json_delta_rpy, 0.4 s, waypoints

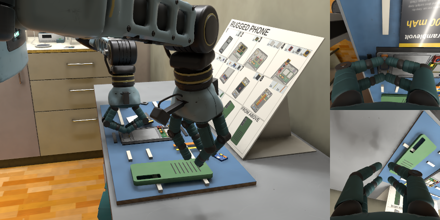R 448 -291 115, 17 10 -98, -50 87 0, 12, tips 18 -14 131, 19 14 131, -19 14 131, -19 -14 131. L 351 8 15, 0 -19 -98, 100 1 0, 2, tips 19 8 109, 19 -10 109, -19 -7 108, -19 7 107. Base. Camera 264 -749 384, 23 90 -36, 97 -24 2

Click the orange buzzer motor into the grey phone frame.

{"right": {"position": {"x": -0.4, "y": 0.7, "z": -0.5}, "grip": 0.10, "thumb": {"thumb_x": 0.0, "thumb_y": 0.7, "thumb_z": 0.3}, "index": {"index_x": 0.0, "index_y": -0.7, "index_z": -0.1}, "middle": {"middle_x": 0.0, "middle_y": -0.1, "middle_z": 0.0}, "ring": {"ring_x": 0.0, "ring_y": 0.6, "ring_z": -0.1}}, "left": {"position": {"x": 0.0, "y": 0.0, "z": -6.0}, "grip": 0.00, "thumb": {"thumb_x": 0.0, "thumb_y": -3.2, "thumb_z": -2.0}, "index": {"index_x": 0.0, "index_y": 5.3, "index_z": -3.3}, "middle": {"middle_x": 0.0, "middle_y": 1.7, "middle_z": -1.2}, "ring": {"ring_x": 0.0, "ring_y": -1.7, "ring_z": -1.2}}, "base": {"forward": -0.1, "left": 0.1, "turn_left": 0.0}}
